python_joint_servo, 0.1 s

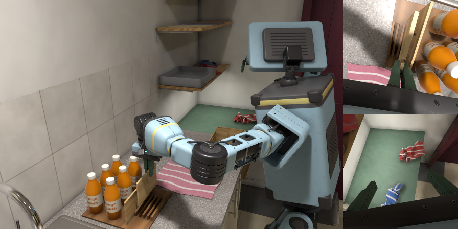R joints 18 121 11 109 87 -85 77, 407 -550 1284, 35 -50 -79, -82 -58 0, 110. L joints 129 81 -111 102 -85 93 -56, 399 498 1073, 0 -1 -100, 97 23 0, 5. Torso joints 493. Base. Camera -213 1161 1659, 56 -75 -36, -81 -59 -2
right.servo_j([0.313, 2.105, 0.193, 1.895, 1.524, -1.480, 1.338])
right.gripper.move(0.110)
left.servo_j([2.250, 1.418, -1.933, 1.779, -1.485, 1.629, -0.984])
left.gripper.move(0.005)
torso.move(0.493)
base.move(0.000, 0.000, 0.000)

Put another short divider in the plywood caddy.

right.servo_j([0.324, 2.104, 0.192, 1.895, 1.525, -1.483, 1.335])
left.servo_j([2.378, 1.393, -1.961, 1.825, -1.430, 1.705, -0.930])
left.gripper.move(0.000)
torso.move(0.492)
